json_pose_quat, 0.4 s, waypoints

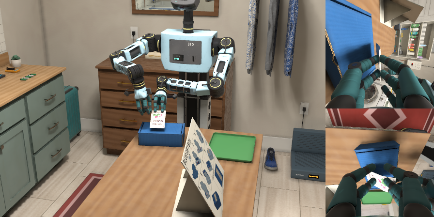R 543 -95 1025, -6 21 -98, -99 -11 4, 16, tips 19 -16 131, 19 16 131, -19 16 131, -19 -15 131. L 497 -39 1012, 88 20 -42, 42 4 90, 0, tips 19 4 130, 19 -5 130, -19 -3 130, -19 6 129. Base. Camera 2496 658 1842, -88 -30 -36, -32 95 -1
{"right": {"position": [0.543, -0.095, 1.025], "rotation": [0.057, -0.740, 0.664, 0.093], "gripper": 0.016, "thumb": [0.019, -0.016, 0.131], "index": [0.019, 0.016, 0.131], "middle": [-0.019, 0.016, 0.131], "ring": [-0.019, -0.015, 0.131]}, "left": {"position": [0.497, -0.039, 1.012], "rotation": [0.324, 0.546, 0.643, 0.428], "gripper": 0.000, "thumb": [0.019, 0.004, 0.130], "index": [0.019, -0.005, 0.130], "middle": [-0.019, -0.003, 0.130], "ring": [-0.019, 0.006, 0.129]}, "base": [0.000, 0.000, 0.000]}

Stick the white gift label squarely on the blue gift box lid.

{"right": {"position": [0.555, -0.083, 1.024], "rotation": [0.065, -0.774, 0.624, 0.084], "index": [0.019, 0.015, 0.131], "ring": [-0.019, -0.016, 0.131]}, "left": {"position": [0.496, -0.038, 1.013], "thumb": [0.019, -0.025, 0.110], "index": [0.018, 0.038, 0.088], "middle": [-0.020, 0.038, 0.088], "ring": [-0.020, -0.032, 0.098]}}
